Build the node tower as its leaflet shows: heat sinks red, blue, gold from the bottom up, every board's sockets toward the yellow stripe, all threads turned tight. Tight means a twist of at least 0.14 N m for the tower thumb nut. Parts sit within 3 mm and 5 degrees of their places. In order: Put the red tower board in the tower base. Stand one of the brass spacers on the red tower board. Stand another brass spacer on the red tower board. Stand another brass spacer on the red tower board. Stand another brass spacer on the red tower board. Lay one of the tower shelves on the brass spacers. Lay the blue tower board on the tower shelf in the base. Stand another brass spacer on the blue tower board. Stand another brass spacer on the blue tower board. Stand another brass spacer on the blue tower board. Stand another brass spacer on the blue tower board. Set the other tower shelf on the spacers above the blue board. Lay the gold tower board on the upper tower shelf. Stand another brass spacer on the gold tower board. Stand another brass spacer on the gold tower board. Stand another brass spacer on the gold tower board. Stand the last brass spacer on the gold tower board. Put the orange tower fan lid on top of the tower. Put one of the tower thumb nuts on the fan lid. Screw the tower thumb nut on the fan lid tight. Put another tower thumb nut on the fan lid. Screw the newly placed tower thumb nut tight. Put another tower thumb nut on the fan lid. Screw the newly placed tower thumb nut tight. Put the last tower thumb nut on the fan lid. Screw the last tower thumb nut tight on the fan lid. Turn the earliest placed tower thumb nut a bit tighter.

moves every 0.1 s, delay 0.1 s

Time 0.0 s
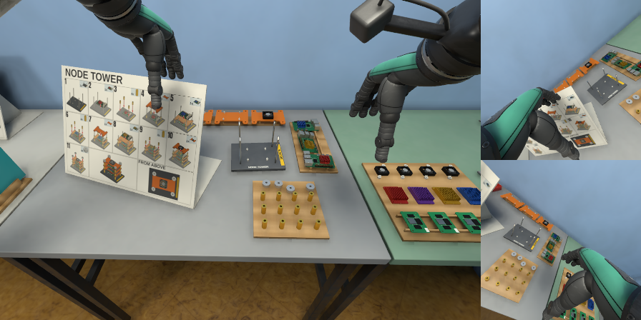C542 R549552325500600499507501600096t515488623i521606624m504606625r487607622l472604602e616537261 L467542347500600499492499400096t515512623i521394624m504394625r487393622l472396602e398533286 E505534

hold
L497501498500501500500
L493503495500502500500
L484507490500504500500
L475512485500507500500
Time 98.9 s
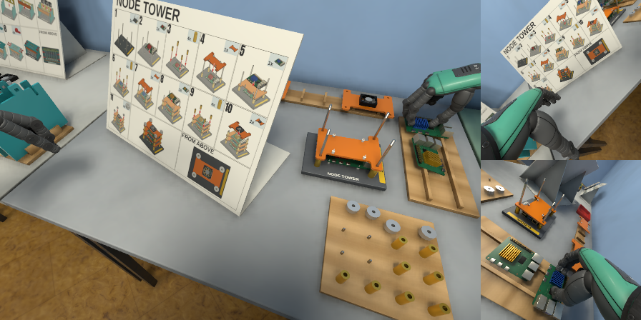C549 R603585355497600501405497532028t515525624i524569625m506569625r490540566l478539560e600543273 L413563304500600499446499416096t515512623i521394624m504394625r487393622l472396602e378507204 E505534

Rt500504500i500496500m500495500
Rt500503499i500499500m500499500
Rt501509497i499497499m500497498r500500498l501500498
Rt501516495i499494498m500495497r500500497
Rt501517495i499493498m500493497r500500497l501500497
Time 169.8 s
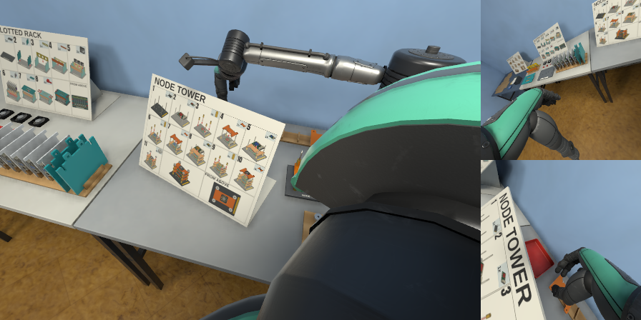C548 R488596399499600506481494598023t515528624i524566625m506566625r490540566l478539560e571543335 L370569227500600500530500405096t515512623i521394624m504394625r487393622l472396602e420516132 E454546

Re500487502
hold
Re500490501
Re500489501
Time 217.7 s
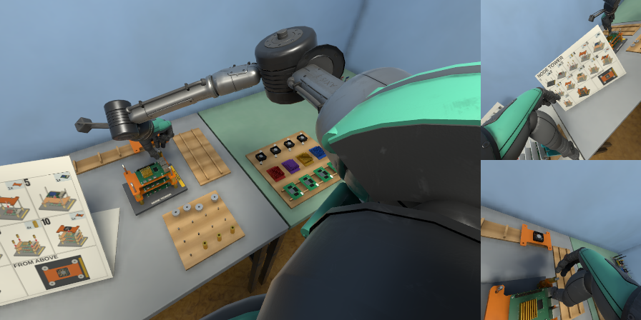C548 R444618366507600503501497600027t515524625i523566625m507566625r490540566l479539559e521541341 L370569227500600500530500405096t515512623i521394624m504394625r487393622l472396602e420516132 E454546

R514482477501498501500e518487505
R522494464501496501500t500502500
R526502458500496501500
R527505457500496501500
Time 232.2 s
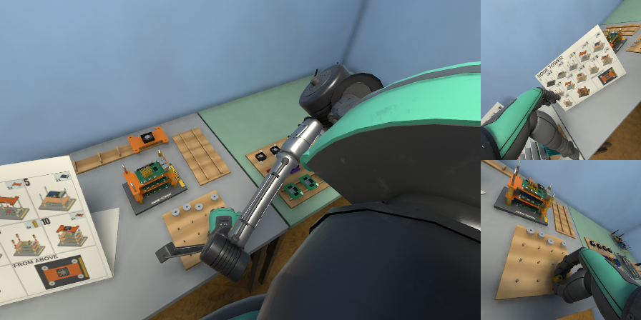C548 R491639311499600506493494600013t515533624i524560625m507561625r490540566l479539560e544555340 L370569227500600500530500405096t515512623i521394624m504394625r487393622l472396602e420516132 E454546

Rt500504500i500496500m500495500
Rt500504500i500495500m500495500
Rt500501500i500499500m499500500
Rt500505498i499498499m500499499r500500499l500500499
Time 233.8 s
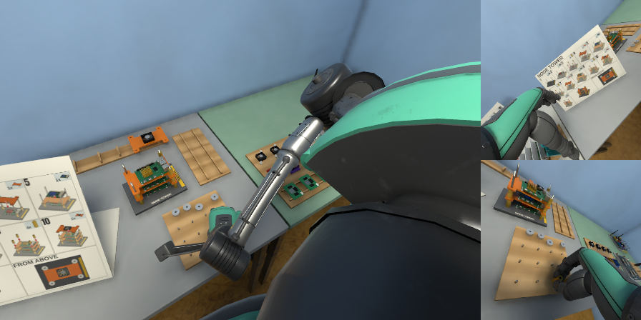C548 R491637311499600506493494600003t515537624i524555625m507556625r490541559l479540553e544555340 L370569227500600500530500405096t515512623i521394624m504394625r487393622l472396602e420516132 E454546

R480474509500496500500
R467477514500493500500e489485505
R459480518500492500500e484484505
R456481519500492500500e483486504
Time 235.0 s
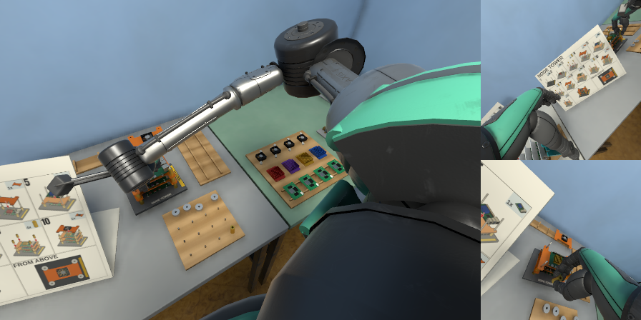C548 R443611331498600506460494592003t515537624i524555625m507556625r490541558l478541552e528538343 L370569227500600500530500405096t515512623i521394624m504394625r487393622l472396602e420516132 E454546

R473491512500494500500
R485501507
R496507502
R500504500
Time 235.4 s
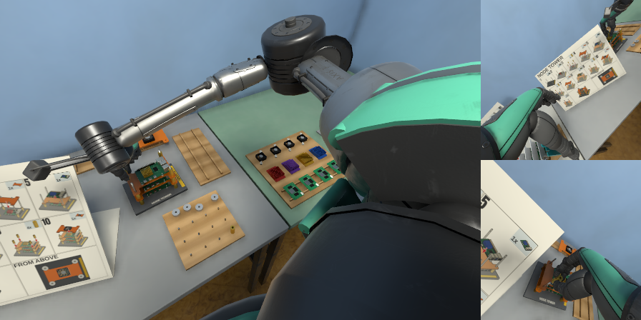C548 R433609336498600506454494589003t515537624i524555625m507556625r490541558l478541552e523537342 L370569227500600500530500405096t515512623i521394624m504394625r487393622l472396602e420516132 E454546

R501501500501500501500
hold
Rm499496498r500501499
R500501500
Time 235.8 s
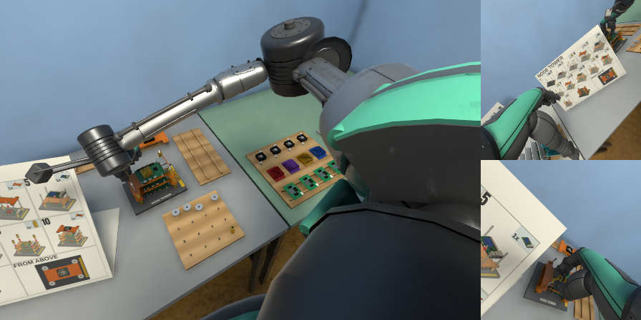C548 R433610336497600507454493589003t515537624i524555625m507556625r490541558l478541552e522538342 L370569227500600500530500405096t515512623i521394624m504394625r487393622l472396602e420516132 E454546

R501505501
R501508502
R501508502
R501506502
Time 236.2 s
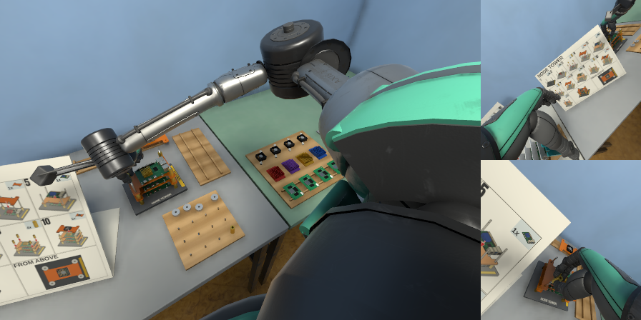C548 R434612336497600507454493589003t515537624i524555625m506555625r490542557l478541552e523539342 L370569227500600500530500405096t515512623i521394624m504394625r487393622l472396602e420516132 E454546

hold
hold
hold
R500502499
R499505498
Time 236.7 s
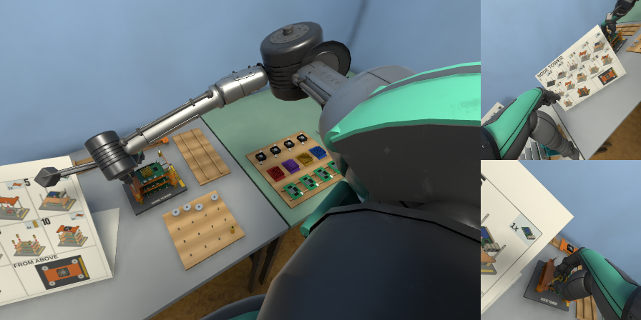C548 R434613337497600507454493589003t515537624i524555625m506555625r490542557l478541552e523539342 L370569227500600500530500405096t515512623i521394624m504394625r487393622l472396602e420516132 E454546

R499506499
R500505500
R500503500
hold
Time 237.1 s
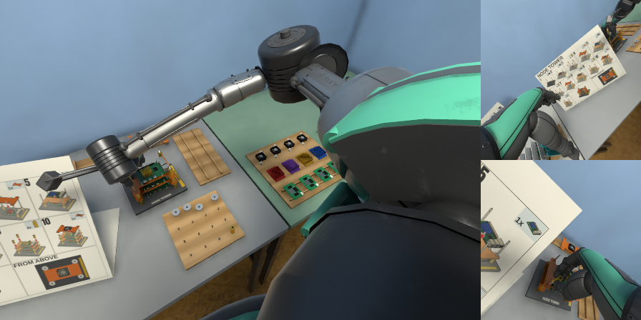C548 R434616336497600506454493589003t515537624i524555625m506555625r490542557l478541552e522541341 L370569227500600500530500405096t515512623i521394624m504394625r487393622l472396602e420516132 E454546

Rt500506498
hold
R500500500
R500503500
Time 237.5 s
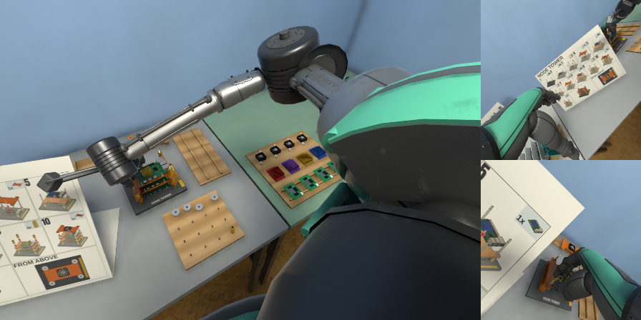C548 R433616336497600507454493589003t515537624i524555625m506555625r490542557l478541552e522541341 L370569227500600500530500405096t515512623i521394624m504394625r487393622l472396602e420516132 E454546

R500508500
R500513500
R500515500e496504499
R500513500
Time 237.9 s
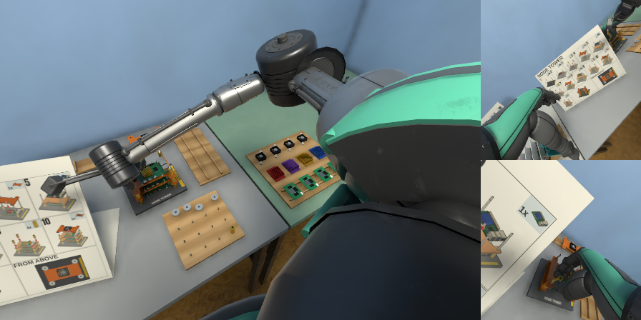C548 R433619336497600507454493589003t515537624i524555625m506555625r490542557l478541552e521543341 L370569227500600500530500405096t515512623i521394624m504394625r487393622l472396602e420516132 E454546

R500509500
hold
hold
hold
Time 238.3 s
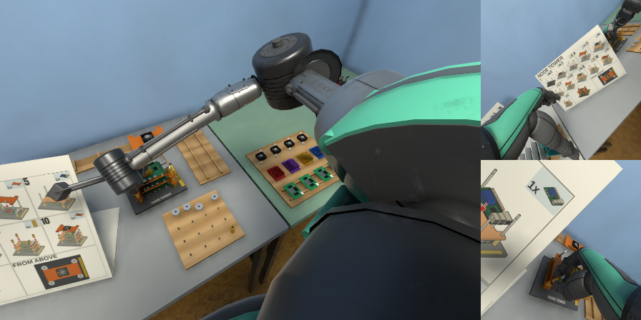C548 R433623336497600507454493589003t515537624i524555625m506555625r490542557l478541552e520543341 L370568227500600500530500405096t515512623i521394624m504394625r487393622l472396602e420516132 E454546

Rt500503499i500498499m500498499
Rt500499500i500499500m500499500
Ri500501500m500501500
Rt500499500i500502500m500502500
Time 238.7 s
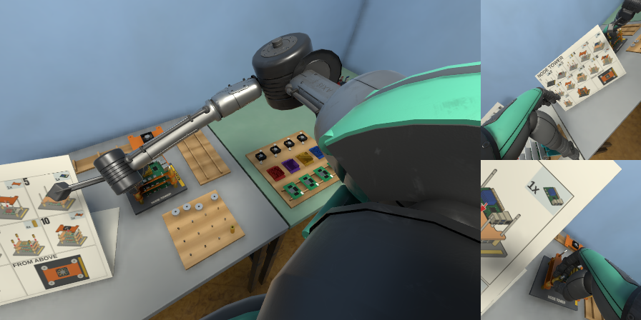C548 R433623336497600507454493589004t515536624i524555625m506555625r490542557l478541552e520543341 L370568227500600500530500405096t515512623i521394624m504394625r487393622l472396602e420516132 E454546

Rt500498500i500503500m500503500
Rt500497500i500503500m500503500
Rt500493500i500509500m500508500r500498502l500500502
Rr500499504
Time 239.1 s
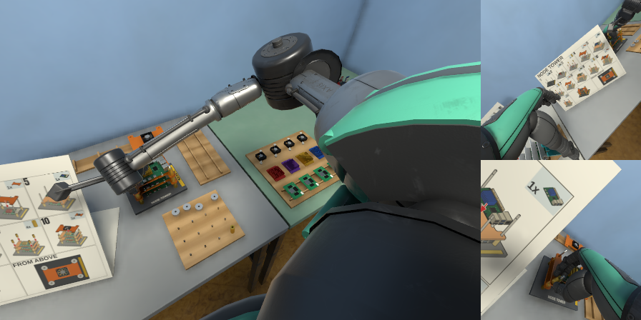C548 R433623336497600507454493589010t514533624i524558625m506558625r490542557l478541552e520543341 L370568227500600500530500405096t515512623i521394624m504394625r487393622l472396602e420516132 E454546

Rm500506500l501497504
Rr500500502l500499503
Rr500500502l500500503
Rr500500502l500500503
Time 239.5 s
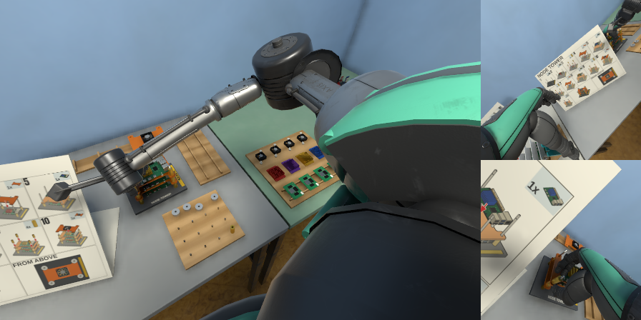C548 R433623336497600507454493589023t514528624i524565625m506566625r490541561l478539556e520543341 L370568227500600500530500405096t515512623i521394624m504394625r487393622l472396602e420516132 E454546

Rr500500502l501500502
Rr500500502
R500497500r500500502l501500501
R500492500r500500502
R501484500
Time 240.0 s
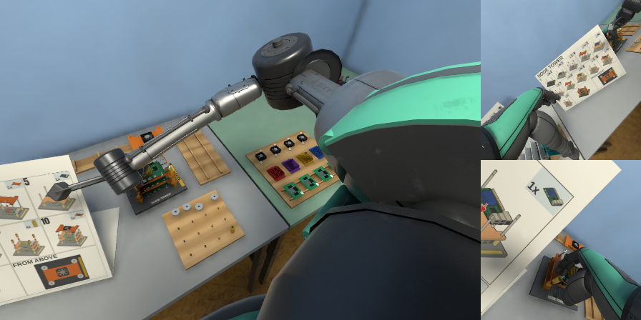C548 R433623336497600506454493589023t514528624i524566625m506566625r490541564l479540558e520543341 L370568227500600500530500405096t515512623i521394624m504394625r487393622l472396602e420516132 E454546

R502475500500499500500r500499501
R510477497500495500500
R524490493500489500500e530489506
R535502490500485499500e539493505
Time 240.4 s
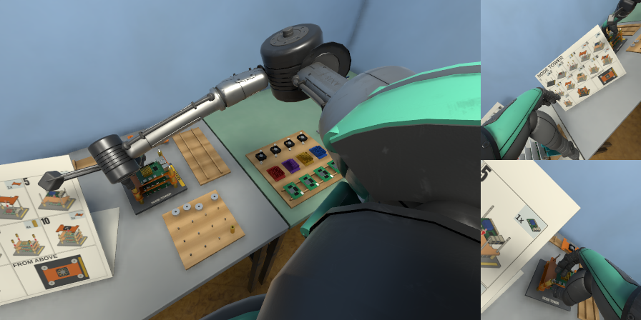C548 R435614336496600506452493587023t514527624i524566625m506566625r490540566l479540559e525540342 L370568227500600500530500405096t515512623i521394624m504394625r487393622l472396602e420516132 E454546

R540508489500483499500e546496503
R541510488500482500500e549499499
R540510488500482500500e550498496
R540511488500483499500
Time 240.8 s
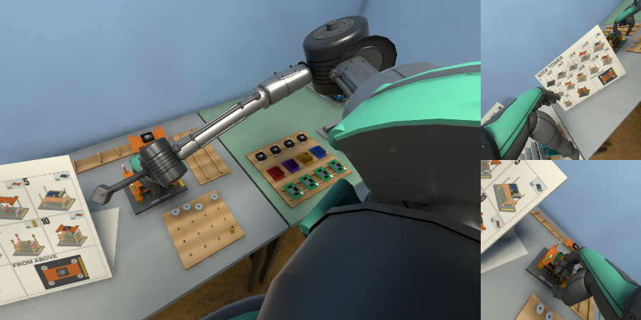C548 R451616331495600506432492573023t514527624i524566625m506566625r490540566l479540559e543538343 L370568227500600500530500405096t515512623i521394624m504394625r487393622l472396602e420516132 E454546

R540511488500483499500
R541510488499482500500
R541511488499482500500
R541511488500483499500
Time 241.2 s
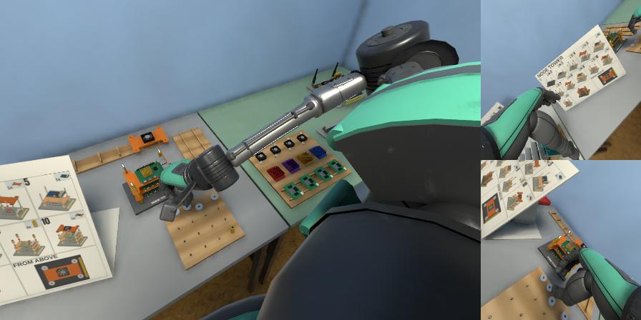C548 R468621326494600504415493553023t514527624i524566625m506566625r490540566l479540559e565538338 L370568227500600500530500405096t515512623i521394624m504394625r487393622l472396602e420516132 E454546

R540511488500483499500
R540511488499482499500
R540511488499482499500
R538510489500484500500e530490473
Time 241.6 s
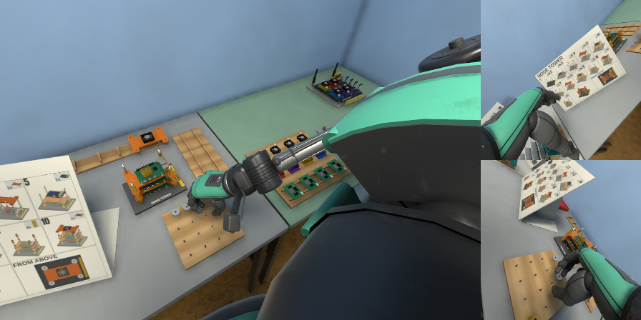C548 R485625320494600502405493529023t514527624i524566625m506566625r490540566l479540559e585537326 L370568227500600500530500405096t515512623i521394624m504394625r487393622l472396602e420516132 E454546

R533511491500486500500
R523512494500489499500
R510513497
R503510499500498500500
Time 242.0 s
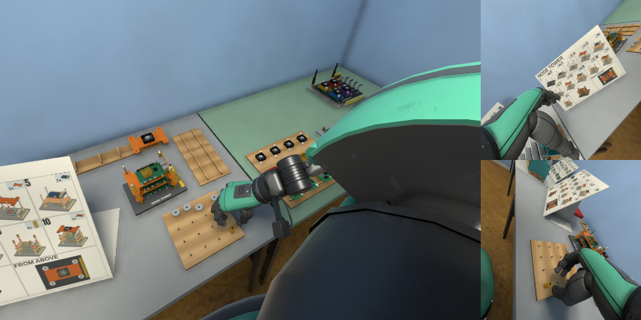C548 R499630316493600501401493509023t514527624i524566625m506566625r490540566l479540559e594533318 L370569227500600500530500405096t515512623i521394624m504394625r487393622l472396602e419516132 E454546

R500505500
hold
hold
hold
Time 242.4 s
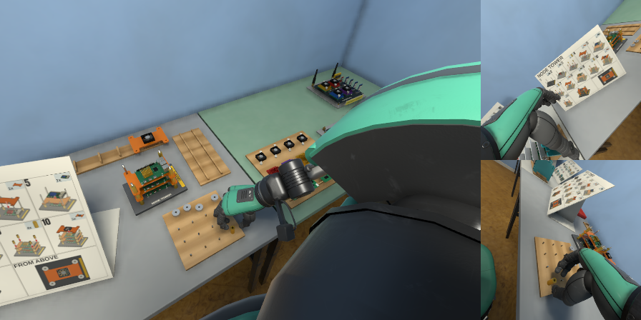C548 R500633316493600501401493508023t514527624i524566625m506566625r490540566l479540559e593534318 L370569227500600500530500405096t515512623i521394624m504394625r487393622l472396602e420516132 E454546

R499506500499500499500
R499512501498500499500
R499514501
R500512500499500500500
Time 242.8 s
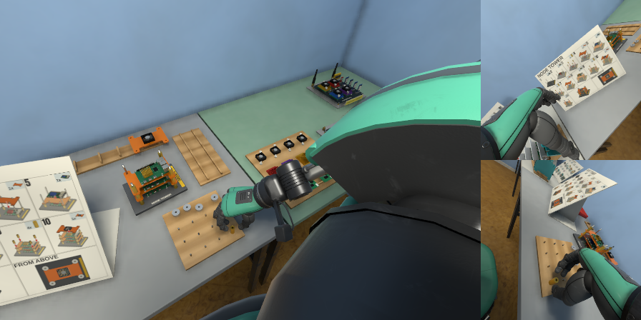C548 R499635316494600499400494508023t514527624i524566625m506566625r490540566l479540559e591535320 L370569227500600500530500405096t515512623i521394624m504394625r487393622l472396602e419516132 E454546

R500507500
hold
hold
Rt501502500i500498500m500497500
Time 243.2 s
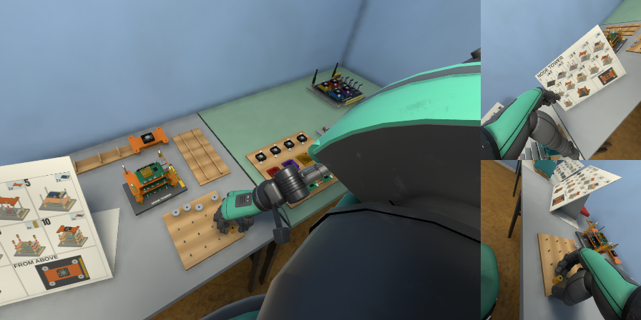C548 R499639316494600498400494508023t514527624i524566625m506566625r490540566l479540559e589536322 L370569227500600500530500405096t515512623i521394624m504394625r487393622l472396602e419516132 E454546

Rt501505500i500495500m500495500
hold
Rt500504500i500495500m500495500
Rt500504500i500495500m500495500
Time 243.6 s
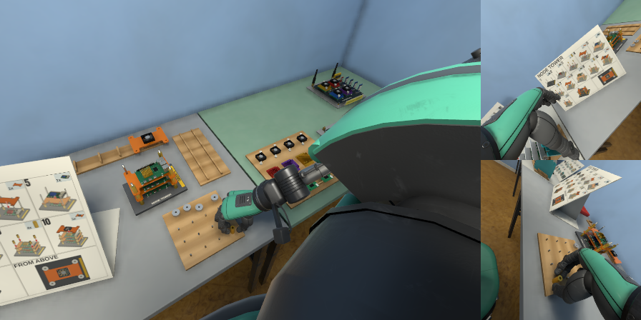C548 R499639316494600498400494508014t515532624i524561625m506561625r490540566l479540559e589536322 L370569227500600500530500405096t515512623i521394624m504394625r487393622l472396602e419516132 E454546

Ri500495500m500495500
Rt500504500i500495500m500495500
Rt500504500i500495500m500495500
Rt500502500i500494500m501500500
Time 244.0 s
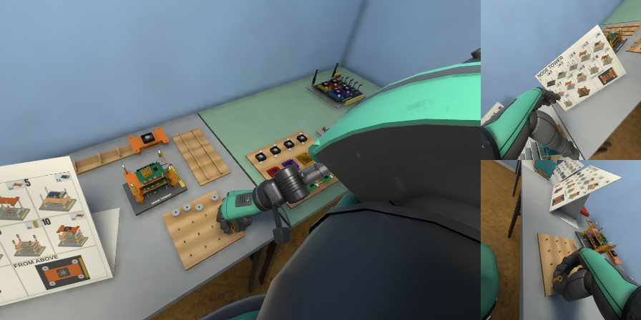C548 R499639316494600498400494508005t515535624i524555626m506556626r490540566l479540559e589536322 L370569227500600500530500405096t515512623i521394624m504394625r487393622l472396602e419516132 E454546

Rt500503499i499498499m500498499
Rt500506498m500497498r500500497l500500498
Rt500505498
Rr500500497l500500497
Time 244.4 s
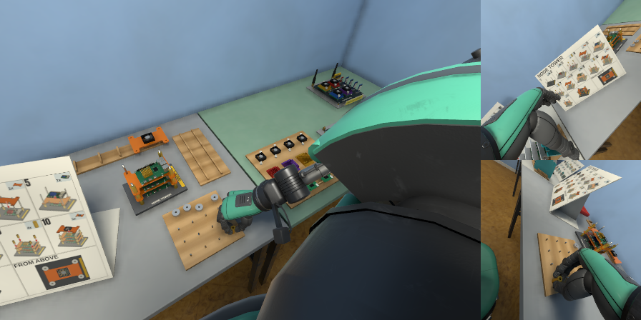C548 R499639316494600498400494508004t515536624i524554626m506556626r490540564l479540558e589536322 L370569227500600500530500405096t515512623i521394624m504394625r487393622l472396602e419516132 E454546

Rt500503499r500501497
Rl500501498
hold
R500499500
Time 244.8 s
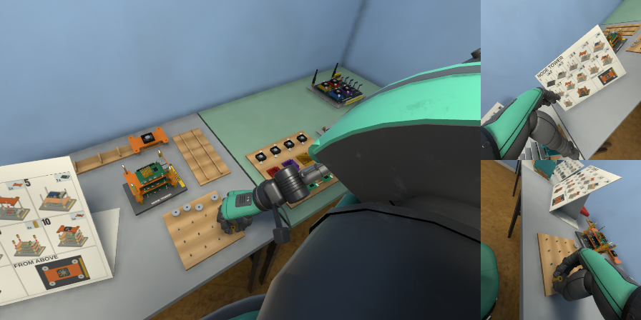C548 R499639316494600498400494508004t515536624i524555625m506555625r490541561l478540555e589536322 L370569227500600500530500405096t515512623i521394624m504394625r487393622l472396602e419516132 E454546

R500493500
R499487501
R491480504500499500500
R480476510500497500500
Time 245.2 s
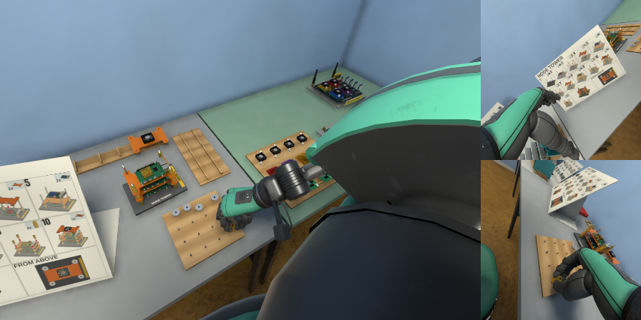C548 R499636316494600498400494508004t515536624i524555625m506555625r490541561l478541555e591535321 L370569227500600500530500405096t515512623i521394624m504394625r487393622l472396602e419516132 E454546

R466478515500495500500
R456482520500494500500
R451484522500493500500
R451484522500493501500
